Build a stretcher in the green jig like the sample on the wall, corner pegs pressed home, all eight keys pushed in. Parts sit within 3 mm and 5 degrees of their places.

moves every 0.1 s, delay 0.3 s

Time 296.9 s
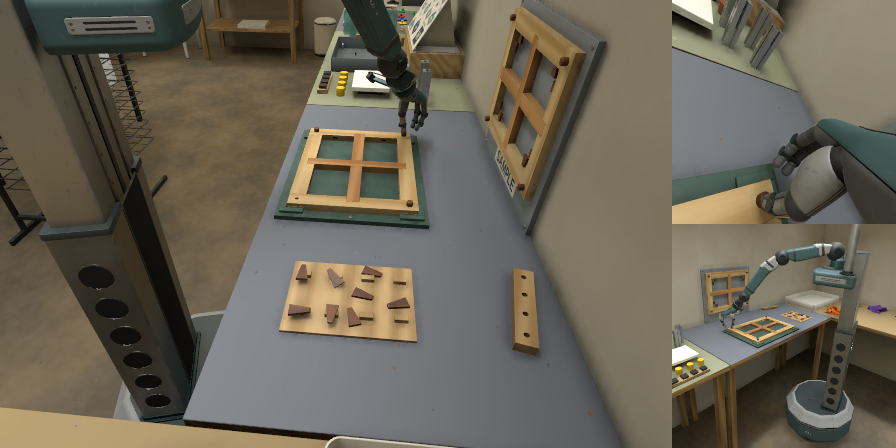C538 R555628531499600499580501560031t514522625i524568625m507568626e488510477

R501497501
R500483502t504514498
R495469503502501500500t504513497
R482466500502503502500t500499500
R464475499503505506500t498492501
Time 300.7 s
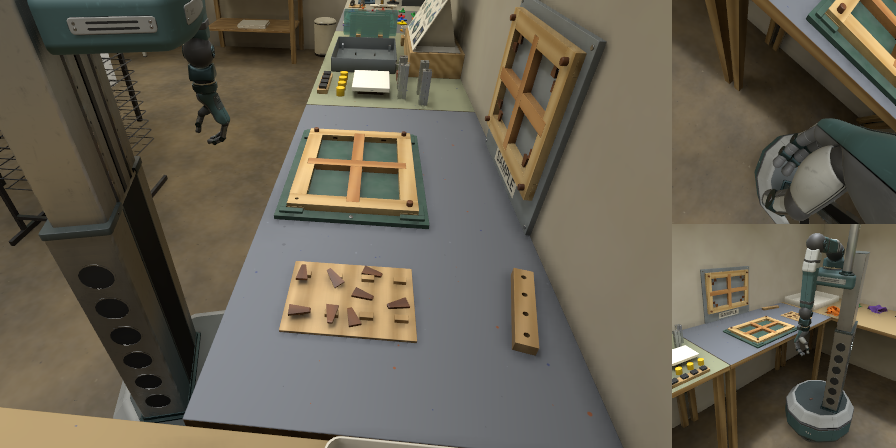C538 R407632523442581506578558477028t515525624i524568625m507568626e414485511

R515503486476509497500
R515503485476509497500
R514503486477509497500
R511503488481507497500
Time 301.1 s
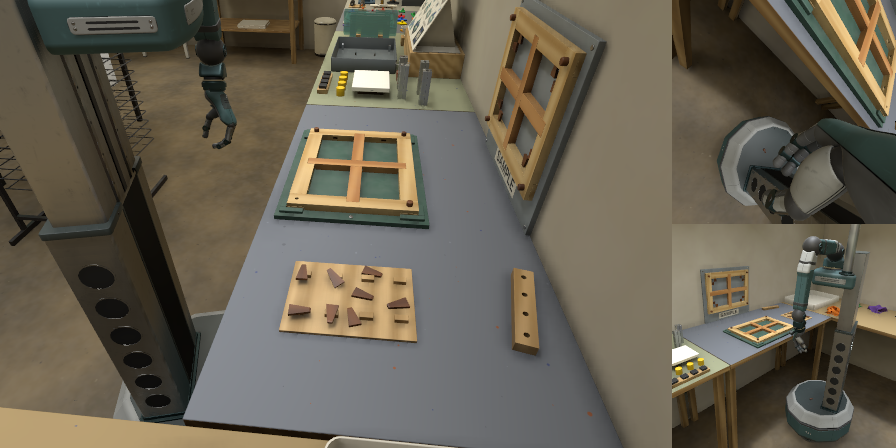C538 R413633516444582486575543449028t515525624i524568625m507568626e420491512

R508502491486505498500
R504501495
hold
hold
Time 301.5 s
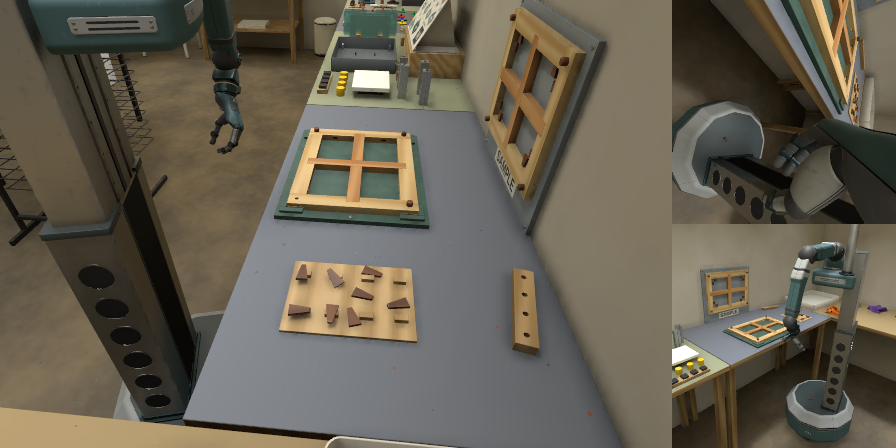C538 R418634510444577471570525433028t515525624i524568625m507568626e423500512

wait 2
Rt500499501i500502501m500499499
Rt500491502i499511503m499492494
Rt500478502i496524502m498481478
R500500500499500500500t500469499i493531498m499477461
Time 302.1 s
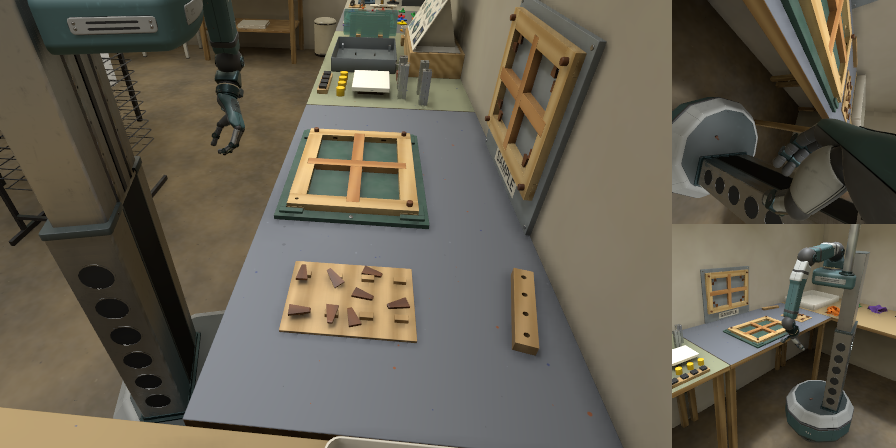C538 R418634510444577469569523431028t515525624i524568625m507568626e424503512

Rt500471497i493526496m501485459
R500500500500500500500i495515496m501494475
hold
Rm500500495
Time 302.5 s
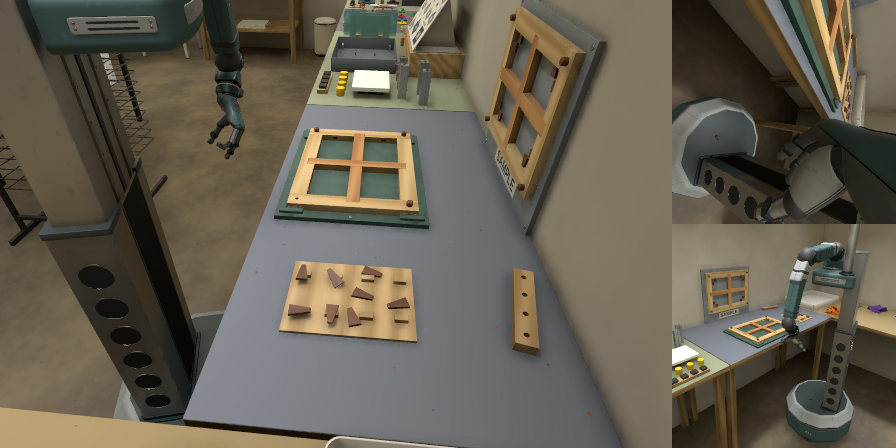C538 R418634510444576468569522431055t515501626i519596627m505546595e424503512

hold
hold
R500503500e500503500
R500506500e500506500
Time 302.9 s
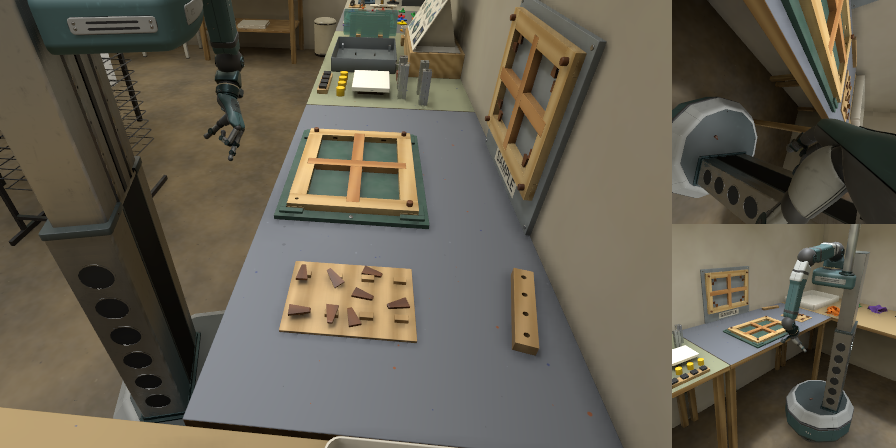C538 R418634510444576468569522431071t515488623i516605624m506543578e424503512

R500510499e500510500
R500513500e500512500
R500516500e500516500
R500518500e500518500
